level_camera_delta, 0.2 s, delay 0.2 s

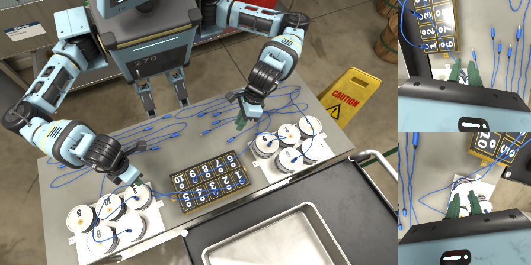R -218 732 187, 15 98 -9, 78 -17 -60, 22. L 134 711 381, -23 94 -26, -8 25 97, 17. Base. Camera 876, -1 90 44, 100 1 0

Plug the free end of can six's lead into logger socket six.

R508524584539522464500 L497545505496470539510 B500500500
